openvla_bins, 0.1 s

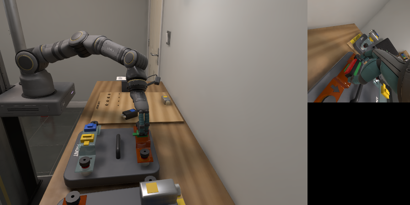R -37 77 593, -5 92 40, 18 40 -90, 49, tips 12 8 104, 20 70 105, 5 70 105. Base. Camera 424, 5 -91 -40

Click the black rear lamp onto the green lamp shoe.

128 130 129 129 128 128 109 128 128 128 128 128 128 128 128 128 128 128 128
